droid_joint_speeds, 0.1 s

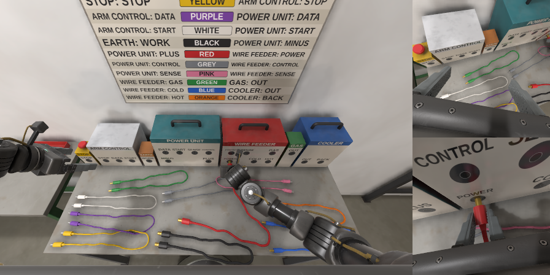R joints 19 14 -56 85 18 -62 42, 549 -116 55, 61 -1 -79, -1 -100 1, 22. L joints 3 76 -4 127 -62 -15 91, 438 415 316, 50 -28 -82, -48 -88 0, 110. Torso joints 930. Base. Head 0 51. Camera 123 0 820, 63 0 -78, 0 -100 0

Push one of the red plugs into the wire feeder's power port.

[-0.01, 0.02, -0.03, 0.05, 0.04, -0.02, -0.01, 1.00, -0.11, 0.05, 0.07, 0.05, 0.06, 0.00, 0.02, 0.00, 0.000, 0.000, 0.000, 0.00, 0.00, 0.00]
